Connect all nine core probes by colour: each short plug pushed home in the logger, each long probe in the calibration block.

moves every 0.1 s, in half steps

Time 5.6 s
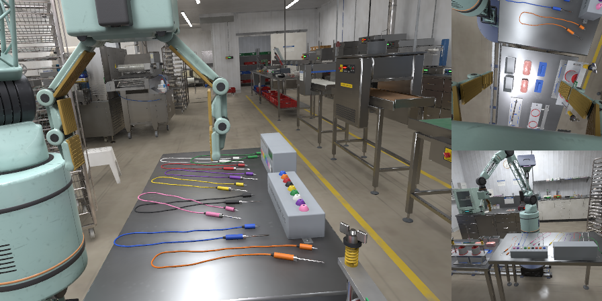C516 R470532351500600500600500504176e403371412

hold
R500496500
R500484500e500484500
R500468500e501466498
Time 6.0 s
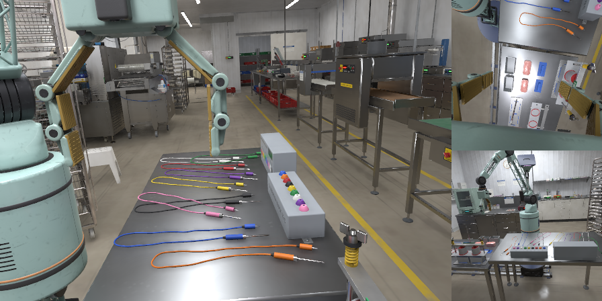C516 R471529351500600500600500504176e403370412

R500454500e500456500
R500448500e496454505
R500450500e497456503
R500456500e500458500
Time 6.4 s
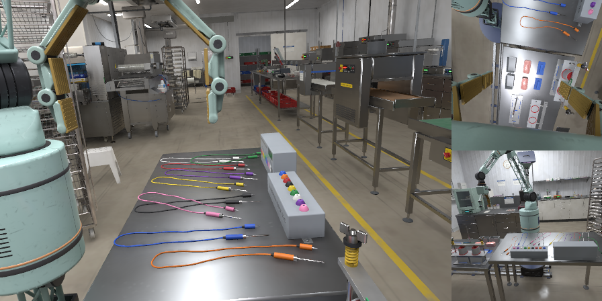C516 R470518351500600500600500504176e402360412

R500460500e501460498
R500460500e501460498
R500460500e501460498
R500462500e501460498
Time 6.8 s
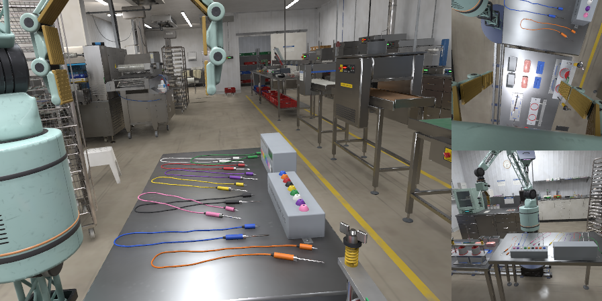C516 R471509351500600500600500504176e403351412

R500470500e505462497
R500484500e507474495
hold
R500500500
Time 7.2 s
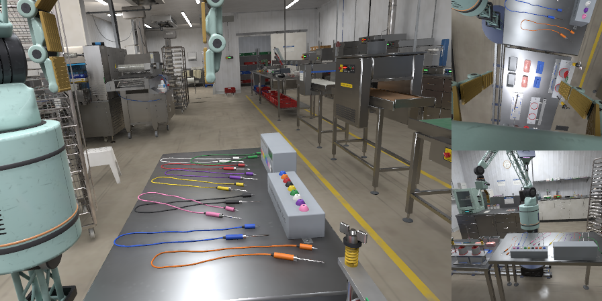C516 R471507351500600500600500504176e404345411

hold
hold
hold
B497500500
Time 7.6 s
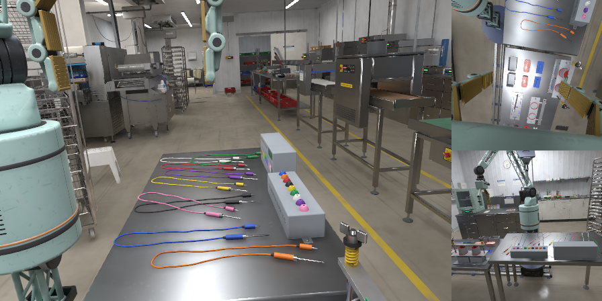C516 R471506351500600500600500504176e403346412

B489500500
B479500499
B468500499
B459501499
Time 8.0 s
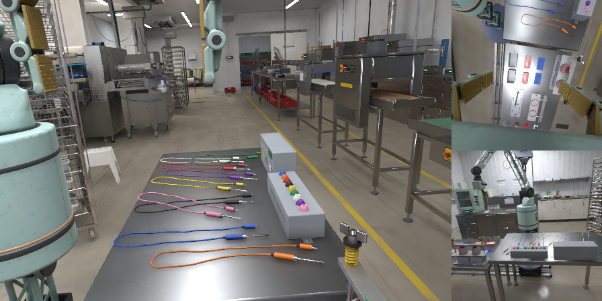C516 R471506341500600499600500504176e404345403

B451501499
B445500499
B441500499
B438500498
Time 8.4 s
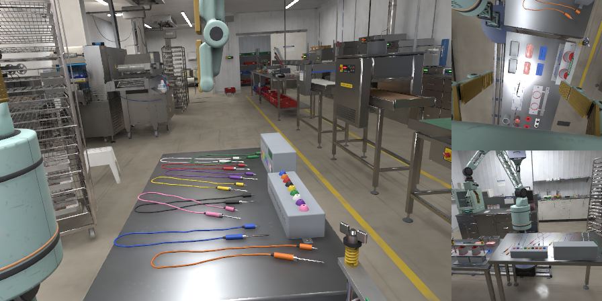C516 R471506316500600500600500503176e404346380

B437500498
B439500498
B442500499
B446500499
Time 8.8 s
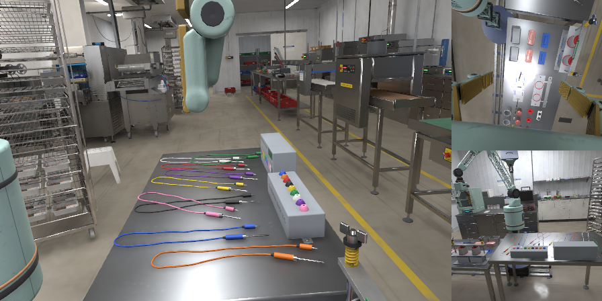C516 R471506289500600500600500503176e405346352

B453500499
B461500499
B470500499
B480500499
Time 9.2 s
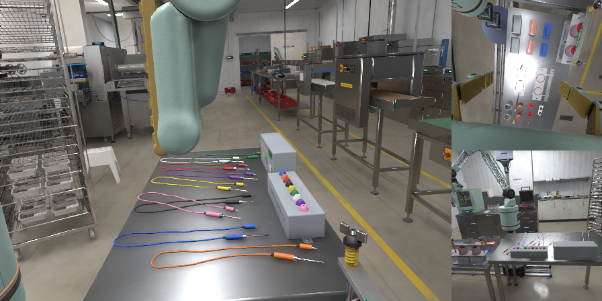C516 R472506272500600501600500503176e405346334

B491500500
hold
hold
hold
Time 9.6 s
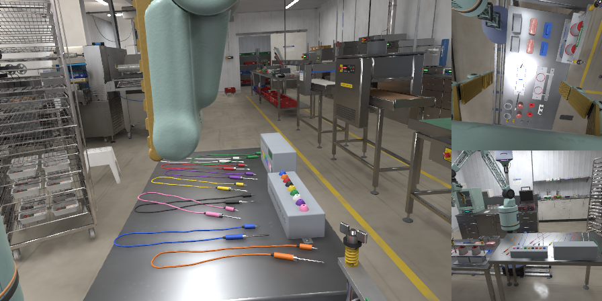C516 R472506271500600500600500503176e405346332

hold
hold
R509506520502498501460
R520514542502494501460
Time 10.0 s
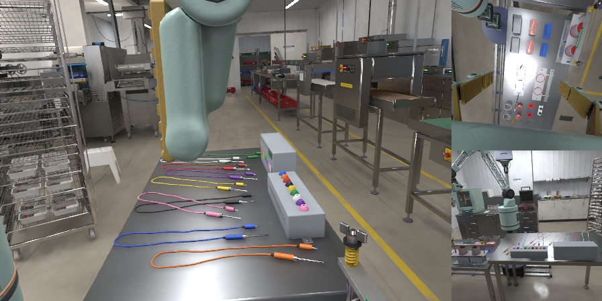C516 R473507274500600501600500504176e406346333

R534524566502496501460
R541528583503498500460
R544532592504504495460
R544532595502512491460
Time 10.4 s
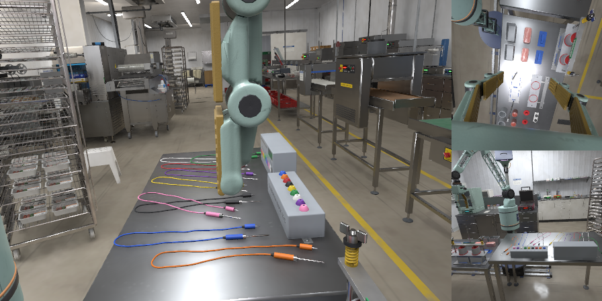C516 R482514292500600501600500503123e412346338

R541530595502522488460
R538530596504528485460
R535532596505532484460
R533532596505534484460
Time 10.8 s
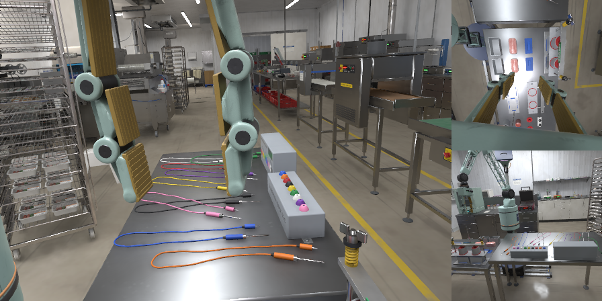C516 R490521313510600500598491481065e416346347

R531532598505534484460
R530532596507532485464
R527532597506532487500
R526534598507532488500
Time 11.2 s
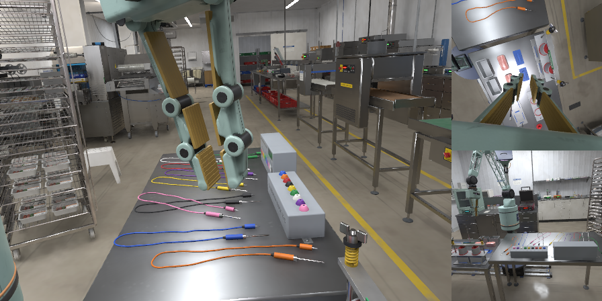C516 R497528334519598498589482457022e420346356

R524534600507530488500
R521534597507530488500
R520534599507528488500
R519534600507528488500
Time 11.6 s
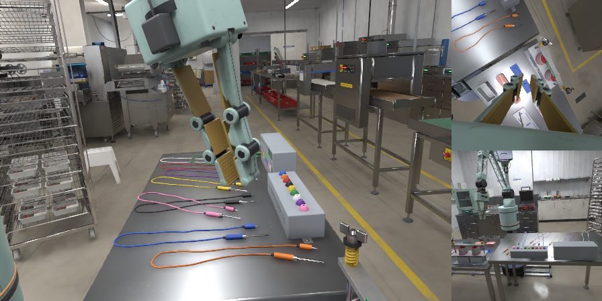C516 R501537355527596496575477438022e428348366

R519532600507528488500
R520528602506526489500
R524524607506526489500
R522524609507524488500
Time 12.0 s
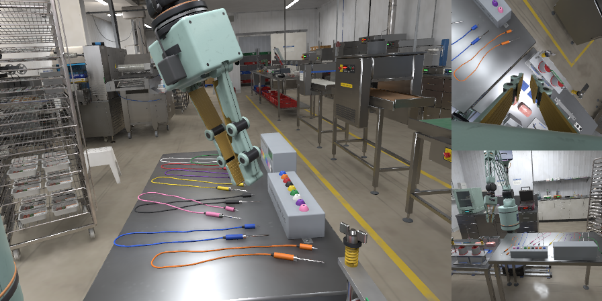C516 R505545376534594493558473423022e437353380

R517528606509522486500
R516532604507522485500
R511534604507522485500
R509536603507520485500
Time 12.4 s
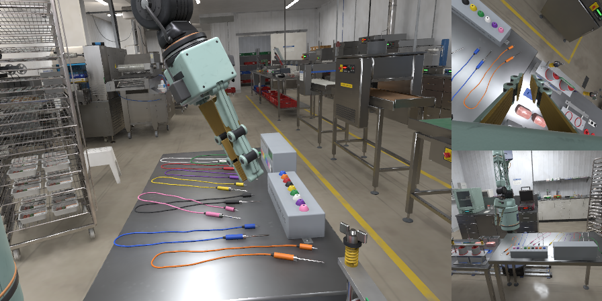C516 R507552399541590489541471414022e446360400

R506536600508518484500
R505538602510518482500
R503538601508518481500
R502540599508516481500
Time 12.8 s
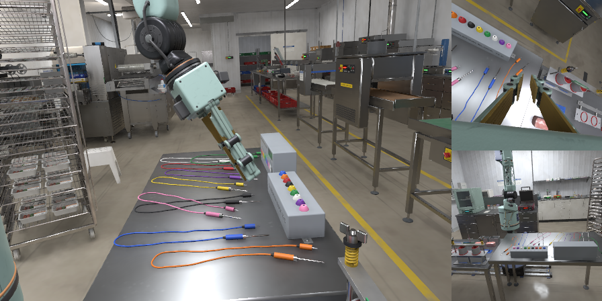C516 R508561420551585486524470408022e452370424

R499540600509516479500
R497540598509514479500
R493542600511514478500
R492544599512514476500
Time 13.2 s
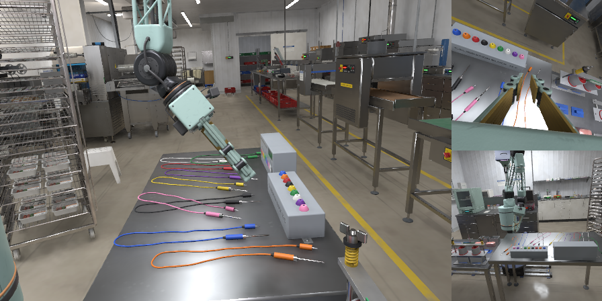C516 R507570442562577484508474404022e454385451

R491544596513512475500
R488542596513510475500
R484544595515508476500
R483548594516508474500
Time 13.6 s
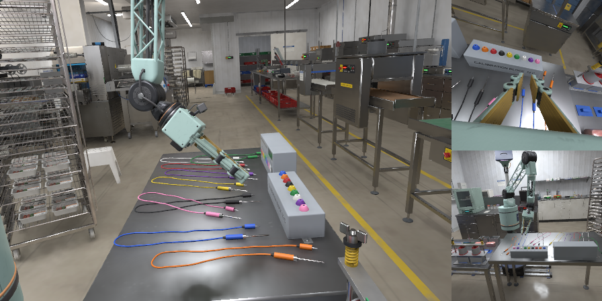C516 R505579463574566485495483402022e449403478

R481552590516506474500
R479554592515504476500
R478554588515500479500
R477556585512496482500
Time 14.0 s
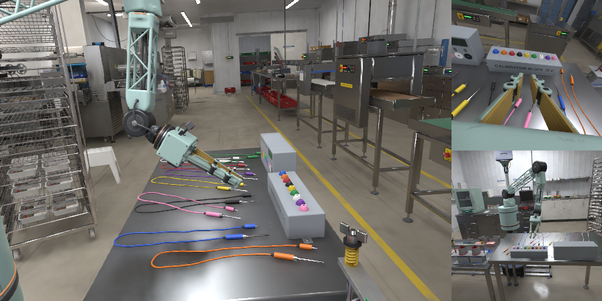C516 R500591483583554489490495401022e440426502

R478556578510494488500
R480552569508494494500
R486538548504494498500
R492524529503494500500
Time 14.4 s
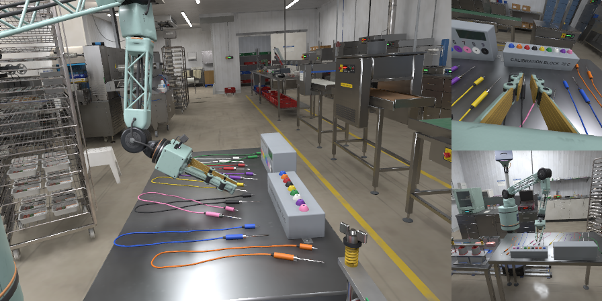C516 R497601496587550493492499400022e432441514

R496510512
hold
hold
hold
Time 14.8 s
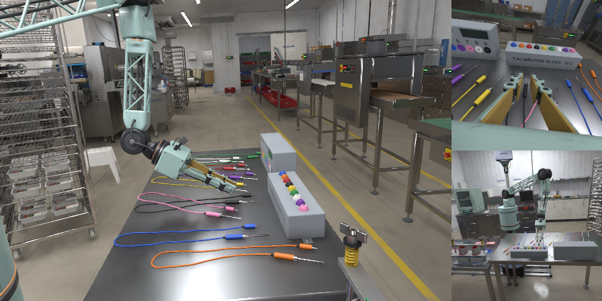C516 R496602497586550494493500400022e432443515

R503514500
R505530497
R505538497
R501538498500500500500
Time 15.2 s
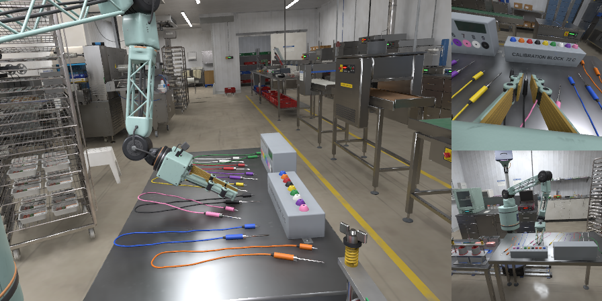C516 R497608496586550494494500400022e433448516

R500528500
R500518500
R500506500
hold
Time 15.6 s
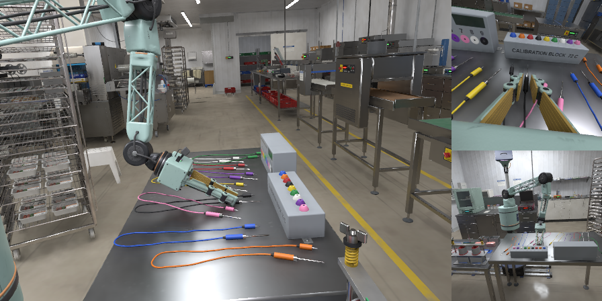C516 R497611496586550494494500400022e434452517

hold
hold
R500500500500500500478
hold
hold
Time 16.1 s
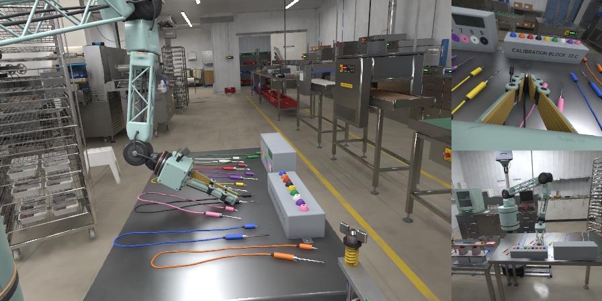C516 R497611496586550494494500400013e434452517

hold
hold
hold
R500488500500502503500
R500470500502502507500
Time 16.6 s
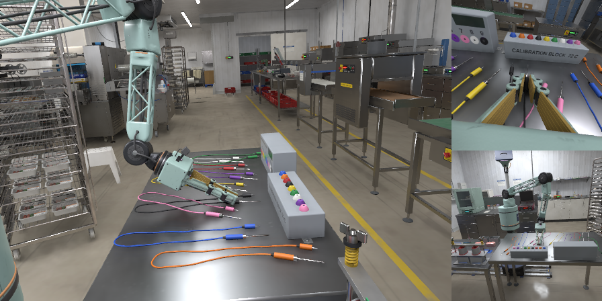C516 R497611496586550494493500400012e434451517

R500452500507504513500
R506444499512506523500
R513444500514506530500
R516448500516506534500
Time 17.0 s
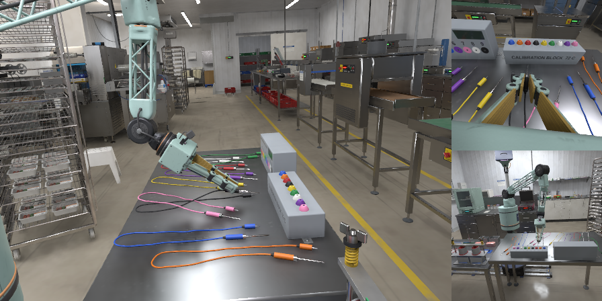C516 R498599496578562495489507401012e436429506

R517448498518506535500
R519450495518506535500
R521450494518506535500
R523450493519504536500
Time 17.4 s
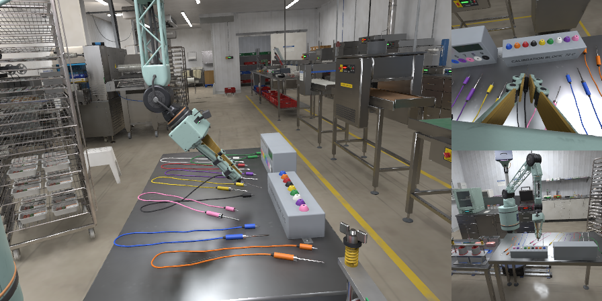C516 R502589496562579501481516403012e442405486

R525448492519502536500
R529448490518502535500
R531450487517500537500
R534452487517498537500
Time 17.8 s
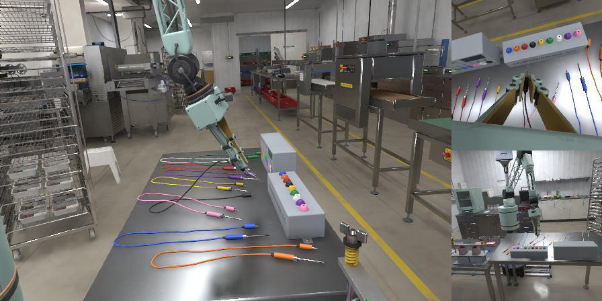C516 R508578493541591510474522406012e448388464

R537454486517496537500
R543456486515494535500
R551456485511492534500
R559454488511490534500
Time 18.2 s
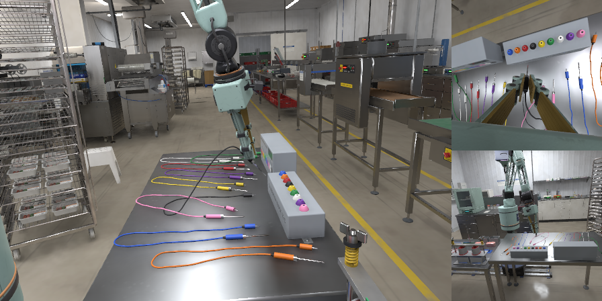C516 R516569490516597520471524407012e455383445

R557468484508488535500
R561476485506486533500
R563480487505484532500
R563488487500482531500
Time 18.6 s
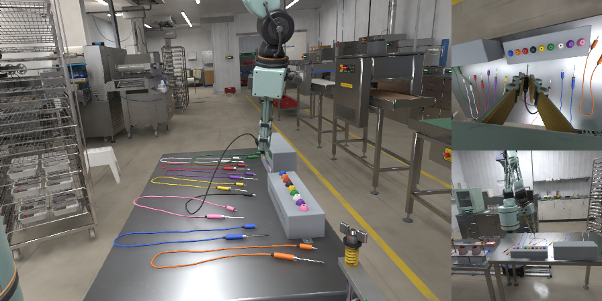C516 R528563486489597523475520405012e468391435

R563492489499480530500
R562498494496478527500
R558500498493478525500
R553504502489478522500
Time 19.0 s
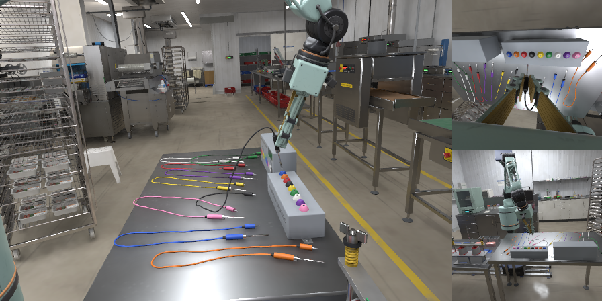C516 R542561484466593516488512401012e483412436

R549508504488478521500
R539520506488480518500
R528534510487484516500
R515538507491490511500
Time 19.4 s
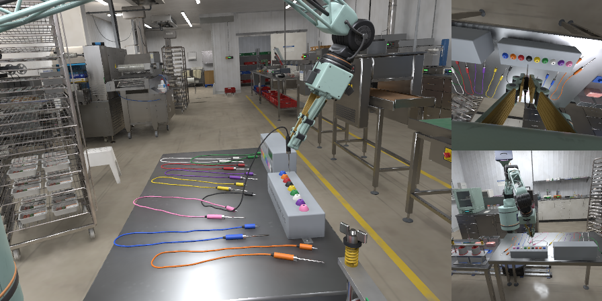C516 R550564486452588501501502400012e493439443

R506534505496494505500
R500520500
hold
hold
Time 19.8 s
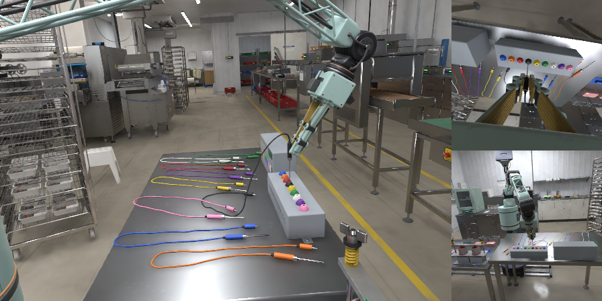C516 R551569486450586498504500400012e495447445

hold
hold
hold
hold
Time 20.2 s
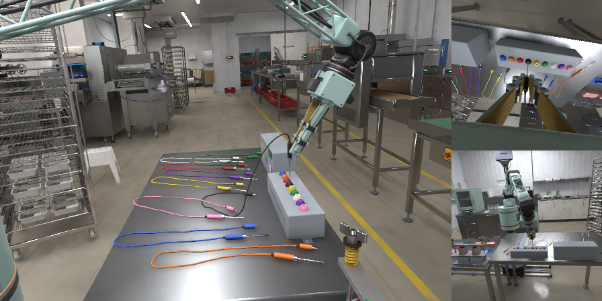C516 R551568486450587498504500400012e495446445

hold
hold
R500506500
R498512499
